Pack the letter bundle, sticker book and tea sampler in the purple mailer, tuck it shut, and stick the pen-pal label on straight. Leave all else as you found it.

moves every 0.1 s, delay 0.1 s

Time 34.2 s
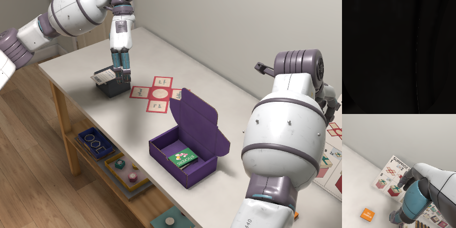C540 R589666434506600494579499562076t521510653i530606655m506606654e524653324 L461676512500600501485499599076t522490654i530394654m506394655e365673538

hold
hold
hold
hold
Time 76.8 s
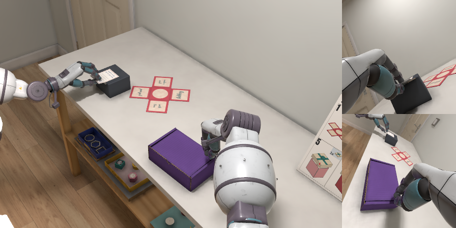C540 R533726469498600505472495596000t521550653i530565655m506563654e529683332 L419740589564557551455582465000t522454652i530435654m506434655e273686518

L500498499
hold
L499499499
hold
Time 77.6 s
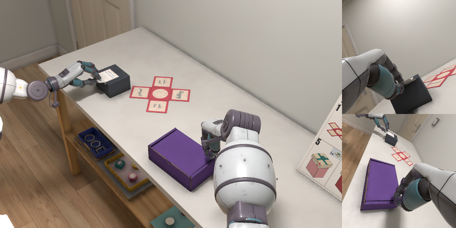C540 R533726469498600505472495596000t521550653i530565655m506563654e529683332 L419738589564557551455582464000t521453652i529436654m505435655e273685518

L490469491
L494466486
L501465480e489482490
Re500497499 L516469469500499499500e496496497
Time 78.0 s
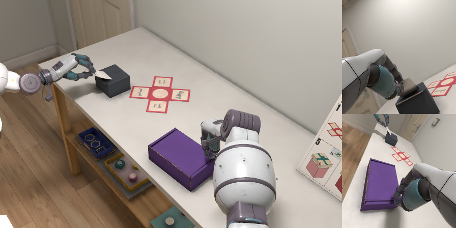C540 R533726469498600505472495596000t521550653i530565655m506563654e529683332 L416726585564557551455582464000t522453652i529436654m505436654e269675514

L532474461
L542479456499499499500
L544481456499498498500
L544482456
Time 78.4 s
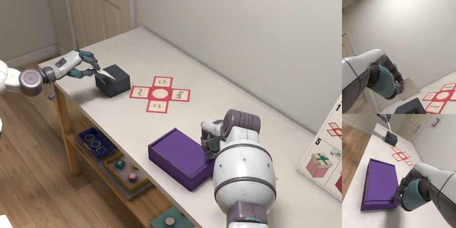C540 R533726469499600505472495596000t521550653i530565655m506563654e529682332 L426715571564557552456582464000t522453652i529436654m505436654e270678515

L544484455500498498500
L545486455500498498500
L546489455500498498500e553557520
L546492455500498498500e561555518
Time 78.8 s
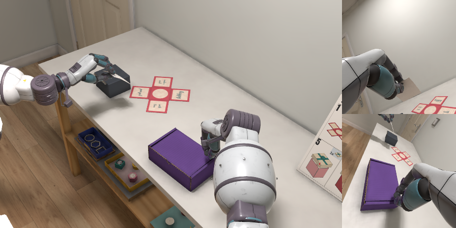C540 R533726469499600505472495596000t521550653i530565655m506563654e529682332 L444708553564555553460583462000t522453652i529436654m505436654e283698523

L546494454500498498500e567552515
L546499453500498498500e573553510
L546501454501497498500e575550505
L545506453501497498500t500493498m501504498e577548498
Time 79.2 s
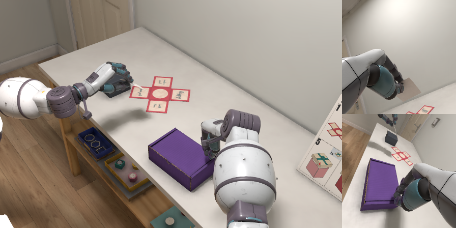C540 R533726469499600505472495596000t521550653i530565655m506563654e529683332 L463706535564554555463584460000t522453652i529436654m505436654e309719530

L543509452500498498500e575544491
L542512451500498498500e573541487
L541513451500498499500e571537482
L540515450501498499500e568533478
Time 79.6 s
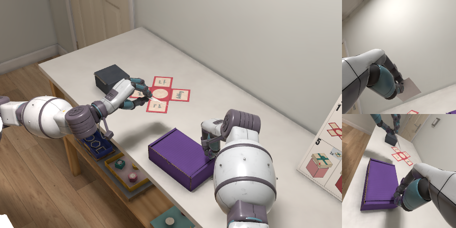C540 R533726469499600505472495596000t521550653i530565655m506563654e529682332 L481709516563552557466585459000t522453652i529436654m506436654e339737527

L539516450500498499500e564530474
L537519449500498499500e560528471
L535519450e555525469
L531518455501499499500e547521470
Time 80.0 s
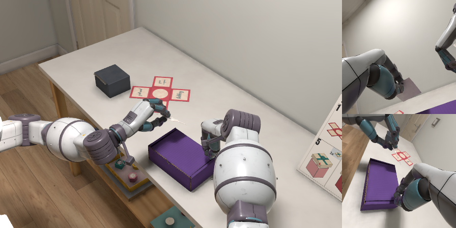C540 R533726469498600505472495596000t521550653i530565655m506563654e529682332 L496715496563551559469586459000t522453652i529436654m506436654e366749518

L526515463e537515474
L516509478
Ri499497499
hold
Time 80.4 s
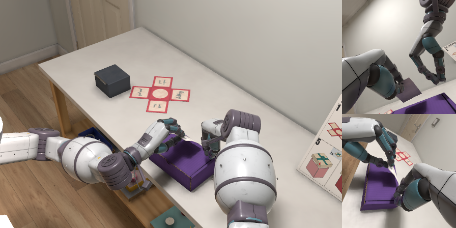C540 R533726469498600505472495596000t521550653i530565655m506563654e529682332 L507721481562550560470586460000t522453652i529436654m506436654e381756508

hold
Ri500498499
L499505500502501500500
L498513500505502500500
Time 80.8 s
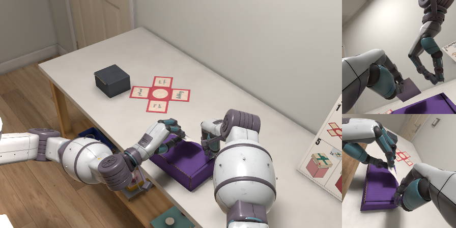C540 R533726469498600505472495596000t521550653i529565654m506563654e529682332 L507721481562550560470586459000t522453652i529436654m506436654e381756508

R497499510500499499500 L497519500507503501500
R493498528499496498500 L497517499e486501505
R485501544499494498500 L497515499502502500500e491501503
R476508552499493499500e498500554 L497513499e494503500
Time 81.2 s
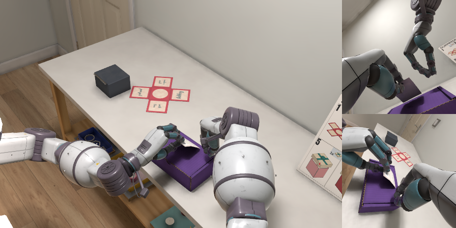C540 R532726473499600505470495595000t521550653i530565654m506563654e529682336 L506726480564546562468589467000t522453652i529436654m506436654e376757509

R469516545500493500500e497506545 L497514499e494505498
R465519530501494501500e497510529 L497512497e495505497
R472520513501496502500e498512512 L498510497e496504497
R485517504 Le499502498
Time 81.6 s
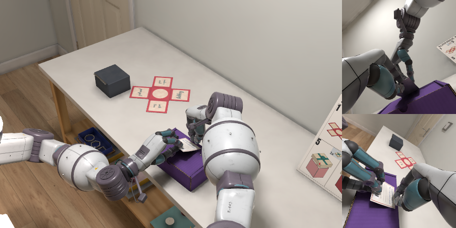C540 R521731491499600504461496592000t521550653i530565654m506563654e528684354 L505732480564546561468589467000t522453652i529436654m506436654e373759509

R496514501 L501501500
R500513500 L501501501
R500511500 L501500502
R501512500t501504499i500496499
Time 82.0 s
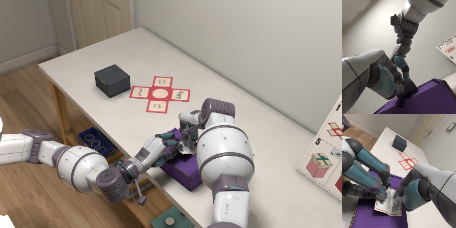C540 R517736492498600504459495591000t521550652i530565654m506563654e528687355 L505733479565546561468589467000t522453652i529437654m506436654e373759508

R501512500t501508498i500494498m500498499
Rt501510497i500492497m500497499
hold
hold
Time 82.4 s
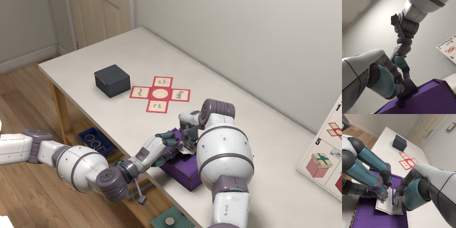C540 R517736492498600505459495591000t521552652i530565655m506563654e528688355 L505733480565546561468589467000t522453652i529437654m506436654e373759508

R500514501t501508497i500494498 L501500501500499500500t500496499i500503499m500502499
R500515501 L501499501t499500500i500501500m500501500
R500516501 L502498502t500501500i500499500m500499500
R501517501 L502498502
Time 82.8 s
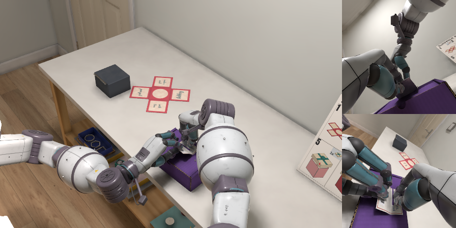C540 R517736492498600504460495591000t521552652i531565654m506562654e528688355 L505733480564546562468589467000t521453652i529437654m506436654e373759508

Ri499493497 L501498502t500501500i500498500m500498500
R501517502t501509497 L500498501499500501500i500498500m500498500
L499498500497500503500t500504499i500494500m500494500
R501517502 L497498498495500506500t500506499i500490500m500490500
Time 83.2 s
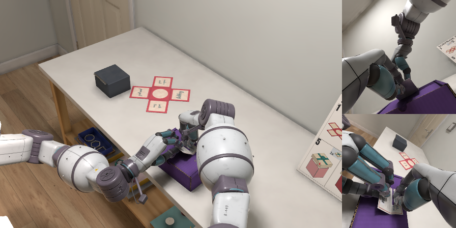C540 R517736492498600505459495591000t521552652i531564654m506562654e528688355 L505731480564546562468589467002t522457653i529435654m506435654e374759508

R502517503 L496499496493501508500t500506499i500491501m500491500e506496500
Rt501510497i498492497 L495498495492501509500t499503499i500494501m500494500e508495500
L495497494491500509500e510496499
L495497494490500510500t499497499i500499500e512498497
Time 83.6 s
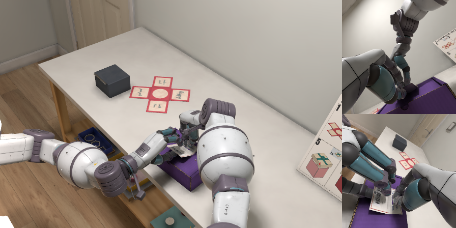C540 R517736492498600504460495591000t522552652i531565654m506561653e528688356 L504732479560556557460583460023t522468653i529425654m506425654e375758508

L496496495491500509500e512498498
L496497495492501508500t499496499e512497497
L496497495493500507500
L496497494493500507500
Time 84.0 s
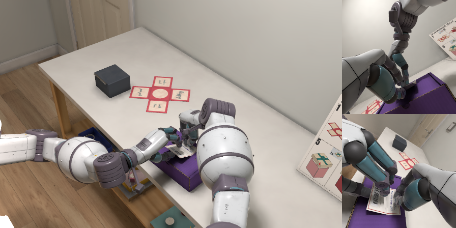C540 R517736492497600504459495591000t521553652i530565654m506561653e528688356 L503732478552568551452573451021t521465653i529424654m506424654e379757508

L495497493495500505500
L496498495497500504500t500499500
Ri500491497 L498502499t500499501
L499502500499500501500t501498501
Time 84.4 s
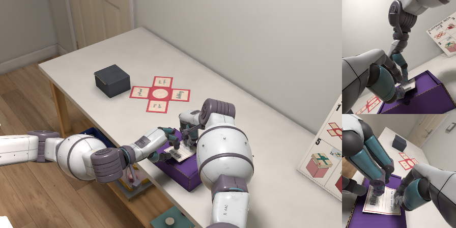C540 R517736492498600505460495591000t521553652i529565655m506562653e528688356 L500731475548575546447566447019t521463652i529424654m506424654e382757506

hold
L501502501t500498500
hold
Lt500499500
hold
